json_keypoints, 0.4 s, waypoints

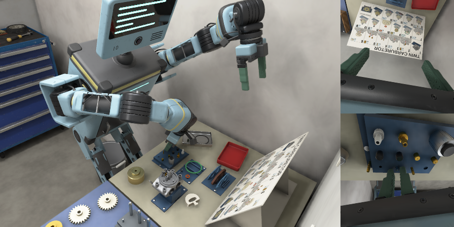R 321 59 35, -34 -13 -93, 34 -94 1, 13. L 622 125 473, 32 0 -95, 0 100 0, 110. Base. Camera 894 -598 833, -54 62 -57, 74 67 3
{"right": {"points": [362.1, 74.3, 146.2, 315.6, 73.8, 34.4, 326.8, 43.2, 34.6]}, "left": {"points": [583.9, 125.3, 586.8, 622.3, 190.2, 473.1, 622.5, 60.2, 473.2]}, "base": [0.0, 0.0, 0.000]}

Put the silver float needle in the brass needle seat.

{"right": {"points": [362.9, 73.5, 145.6, 318.6, 67.1, 33.8, 325.5, 48.3, 34.0]}, "left": {"points": [583.1, 126.0, 586.6, 621.5, 191.0, 472.9, 621.7, 61.0, 473.0]}, "base": [0.0, -0.5, 0.000]}
